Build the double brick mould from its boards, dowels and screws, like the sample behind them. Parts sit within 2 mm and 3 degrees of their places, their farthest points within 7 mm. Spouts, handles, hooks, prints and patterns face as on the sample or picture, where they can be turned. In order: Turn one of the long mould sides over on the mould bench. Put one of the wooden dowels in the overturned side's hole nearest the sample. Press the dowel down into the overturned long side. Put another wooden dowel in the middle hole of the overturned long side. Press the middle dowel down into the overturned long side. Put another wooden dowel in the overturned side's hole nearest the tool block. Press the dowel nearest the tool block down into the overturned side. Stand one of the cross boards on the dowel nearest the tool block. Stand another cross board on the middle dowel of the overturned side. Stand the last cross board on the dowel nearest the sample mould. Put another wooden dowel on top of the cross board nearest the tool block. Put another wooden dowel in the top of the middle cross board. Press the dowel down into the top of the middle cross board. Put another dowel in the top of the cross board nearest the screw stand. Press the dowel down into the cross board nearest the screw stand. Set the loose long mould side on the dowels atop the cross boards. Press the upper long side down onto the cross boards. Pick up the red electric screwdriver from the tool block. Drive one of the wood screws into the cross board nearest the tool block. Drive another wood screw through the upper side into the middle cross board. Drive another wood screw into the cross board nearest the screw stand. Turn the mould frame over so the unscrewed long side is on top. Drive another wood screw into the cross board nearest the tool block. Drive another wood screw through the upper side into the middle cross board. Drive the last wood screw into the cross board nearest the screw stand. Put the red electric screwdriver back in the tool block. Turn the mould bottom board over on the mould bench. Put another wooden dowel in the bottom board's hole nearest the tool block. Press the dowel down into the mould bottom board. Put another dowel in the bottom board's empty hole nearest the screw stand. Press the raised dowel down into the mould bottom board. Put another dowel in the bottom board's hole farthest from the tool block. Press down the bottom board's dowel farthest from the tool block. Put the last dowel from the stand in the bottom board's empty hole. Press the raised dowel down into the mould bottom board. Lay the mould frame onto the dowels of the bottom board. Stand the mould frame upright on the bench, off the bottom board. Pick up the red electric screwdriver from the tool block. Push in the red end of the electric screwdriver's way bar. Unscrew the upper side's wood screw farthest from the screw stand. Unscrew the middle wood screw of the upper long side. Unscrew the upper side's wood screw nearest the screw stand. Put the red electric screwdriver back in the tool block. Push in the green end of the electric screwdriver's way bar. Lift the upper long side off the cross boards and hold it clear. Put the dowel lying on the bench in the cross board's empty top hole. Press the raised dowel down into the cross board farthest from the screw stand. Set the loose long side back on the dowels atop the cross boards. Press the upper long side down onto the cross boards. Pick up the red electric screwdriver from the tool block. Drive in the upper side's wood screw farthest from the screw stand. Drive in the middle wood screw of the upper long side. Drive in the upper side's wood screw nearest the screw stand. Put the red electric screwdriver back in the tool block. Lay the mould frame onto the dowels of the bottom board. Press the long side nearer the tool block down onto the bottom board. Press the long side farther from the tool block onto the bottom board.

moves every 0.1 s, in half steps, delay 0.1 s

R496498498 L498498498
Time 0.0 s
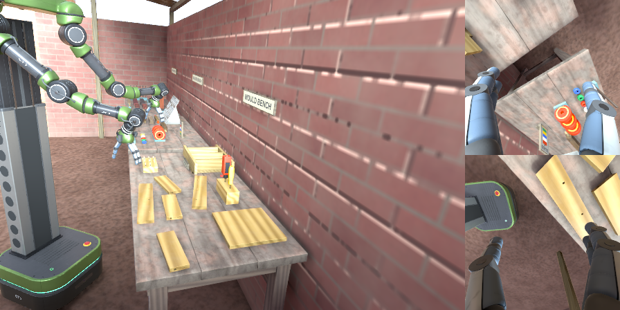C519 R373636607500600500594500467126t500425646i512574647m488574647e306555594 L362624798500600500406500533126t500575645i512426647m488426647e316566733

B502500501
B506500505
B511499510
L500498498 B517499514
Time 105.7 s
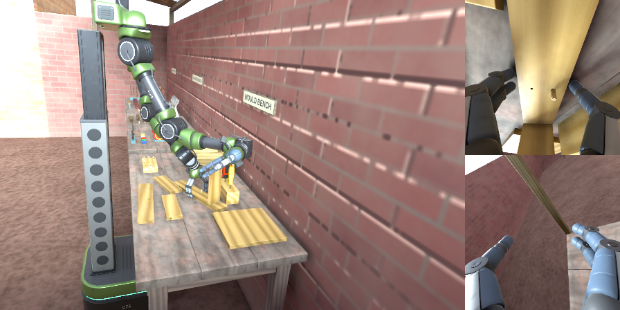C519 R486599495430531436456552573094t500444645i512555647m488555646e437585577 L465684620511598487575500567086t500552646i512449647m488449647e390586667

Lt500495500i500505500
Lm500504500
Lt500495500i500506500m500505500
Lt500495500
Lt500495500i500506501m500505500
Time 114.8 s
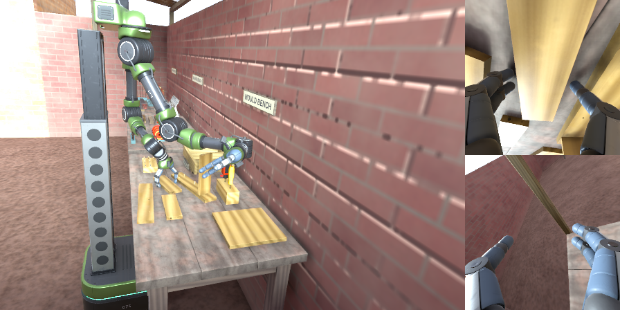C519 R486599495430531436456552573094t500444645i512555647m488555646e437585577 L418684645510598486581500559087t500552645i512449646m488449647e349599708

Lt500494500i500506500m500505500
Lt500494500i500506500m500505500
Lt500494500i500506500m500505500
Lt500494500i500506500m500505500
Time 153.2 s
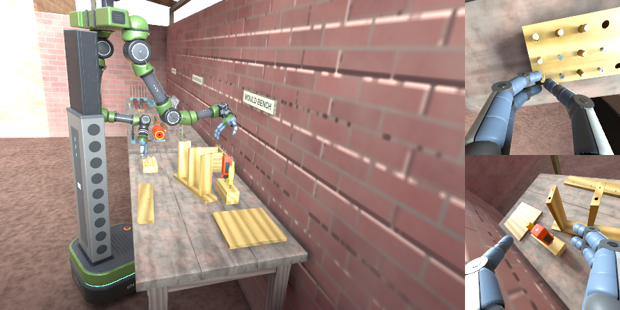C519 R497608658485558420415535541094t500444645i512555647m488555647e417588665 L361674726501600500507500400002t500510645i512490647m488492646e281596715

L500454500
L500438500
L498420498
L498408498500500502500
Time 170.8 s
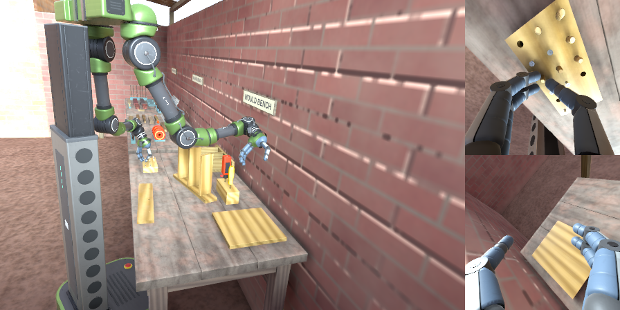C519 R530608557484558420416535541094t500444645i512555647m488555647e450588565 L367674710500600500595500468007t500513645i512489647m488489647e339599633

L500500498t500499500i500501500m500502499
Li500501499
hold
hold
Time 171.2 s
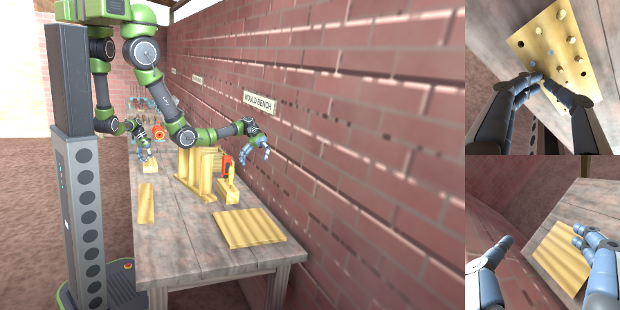C519 R530608557484558420416535541094t500444645i512555647m488555647e450588565 L367674711500600500595500468003t500510646i512491647m488490647e339599633

hold
L498484498
L500466496
L507444490500502500500
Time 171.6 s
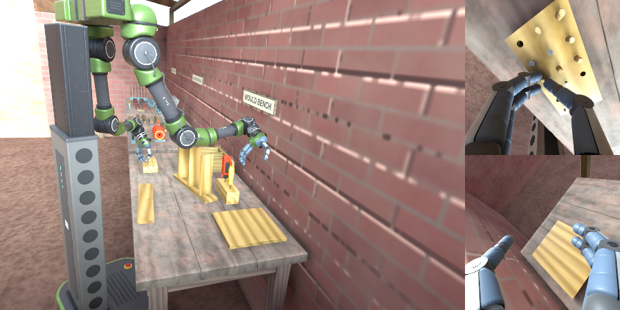C519 R530608557484558420416535541094t500444645i512555647m488555647e450588565 L367674710500600500595500468003t500510645i512491647m488491646e339599633

L519430477500504500500
L538420458500506500500
L553416441500508498500
L564414430500508498500
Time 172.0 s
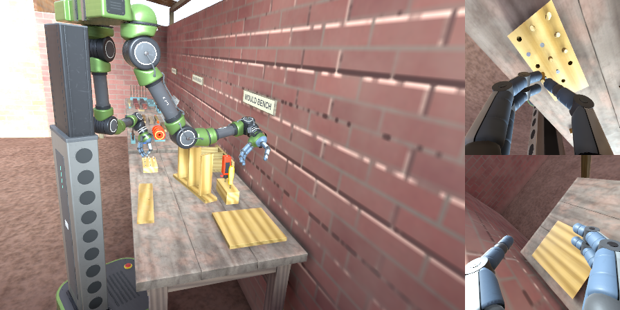C519 R530608557484558420416535541094t500444645i512555647m488555647e450588565 L370663707500600500594500467003t500510645i512491647m488491646e339599628

L570414426500510498500
L572414424500510500500
L574416424498510500500
L574418426498510500500
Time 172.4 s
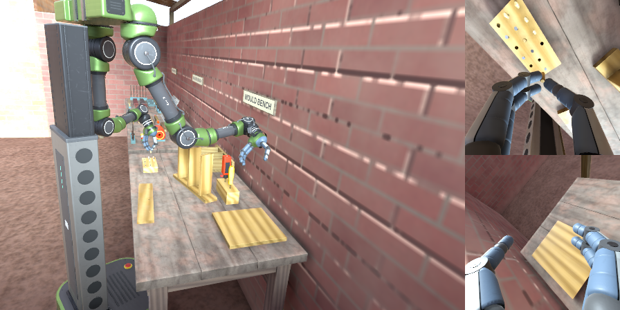C519 R530608557484558420416535541094t500444645i512555647m488555647e450588565 L382648695500600500592500461003t500510645i512491647m488491646e337599620

L576420425498510498500
L578420425500512498500
L580420425500512498500
L582422427500512498500
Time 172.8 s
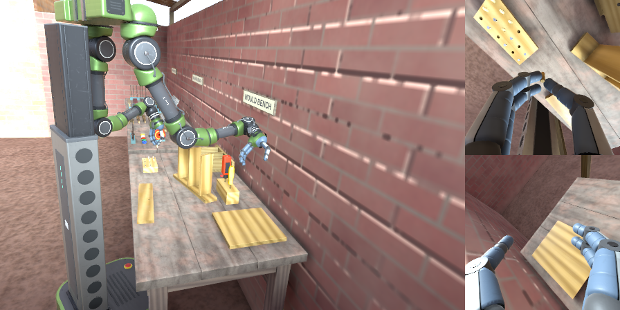C519 R530608557484558420416535541094t500444645i512555647m488555647e450588565 L396634682500600500590500456003t500510645i512491647m488491646e335599619

L584426427498512498500i500501500
L588430427498514498500
L592432429498514500500
L594436430498516500500m500501500
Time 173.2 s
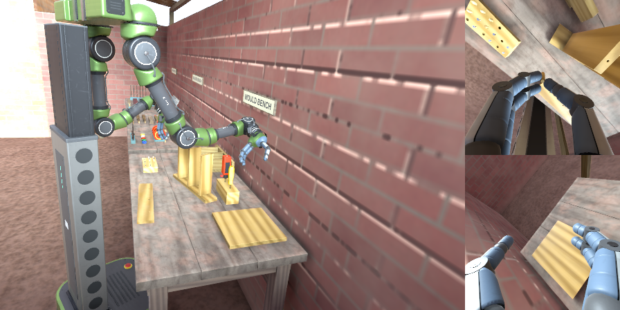C519 R530608557484558420416535541094t500444645i512555647m488555647e450588565 L411621669500600500586500449003t500510645i512490647m488491646e338600624

L598440430498516500500i500502499
L602448432498518498500
L608456436500520498500
L613470441500522498500
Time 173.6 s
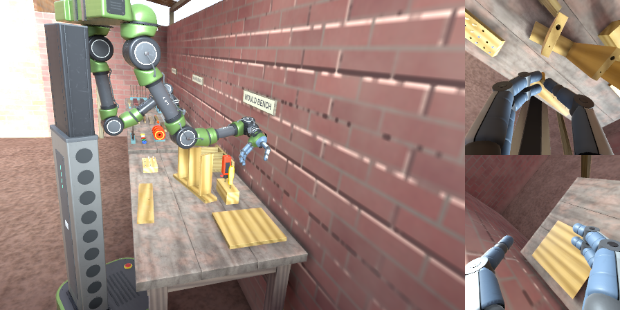C519 R531608557484558420416535541094t500444645i512555647m488555647e450588565 L428610657499600500581501441002t500510645i512491647m488492646e349599631

L617484449500522498500t500499499i500501500
L614504459498524498500
L605524472498522498500
L575544484498516498500t500499500
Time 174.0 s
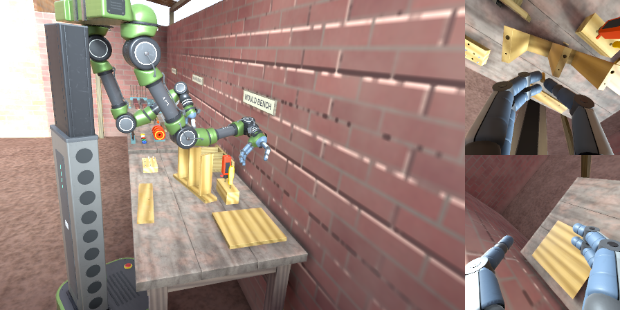C519 R531608557484558420416535541094t500444645i512555647m488555647e450588565 L451607647499600500571500429002t500510645i512490647m488492646e369594635

L542554494500510498500
L514542499i500502499
hold
hold
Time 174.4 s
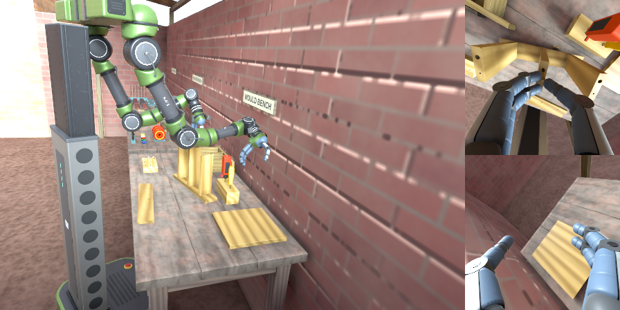C519 R531608557484558420416535541094t500444645i512555647m488555647e450588565 L459615646500600500566500425002t500510645i512491647m488492646e371593635

hold
L498500500
hold
L498506500
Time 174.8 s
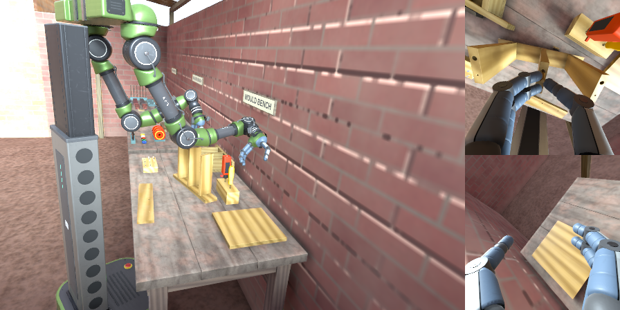C519 R531608557484558420416535541094t500444645i512555647m488555647e450588565 L459616646500600500566500425002t500510645i512491647m488492646e371593635

L496510500
L496510500
L496508500
L498508500
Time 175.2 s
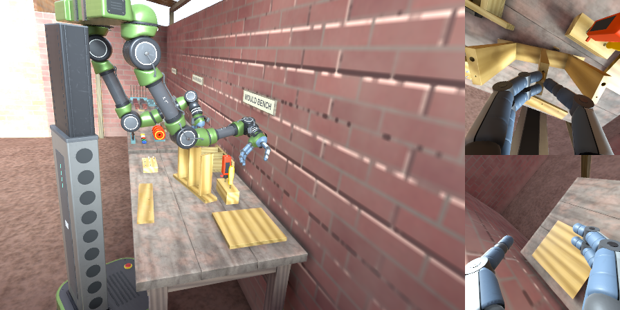C519 R531608557484558420416535541094t500444645i512555647m488555647e450588565 L459617646500600500566500425002t500510645i512491647m488492646e370593635

L498510500
L498510500
L496510500
L496508500i500501500
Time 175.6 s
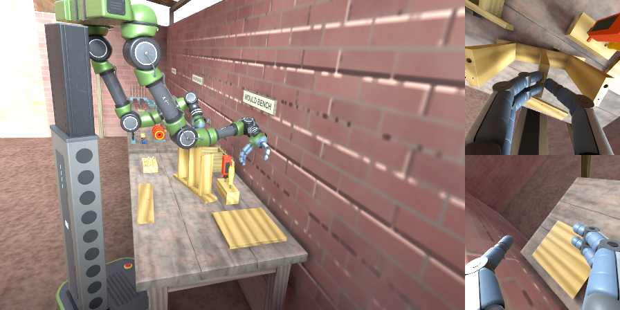C519 R531608557484558420416535541094t500444645i512555647m488555647e450588565 L459619646500600500566500425002t500510645i512491647m488492646e370593634

hold
hold
hold
hold
Lt500499500i500501500
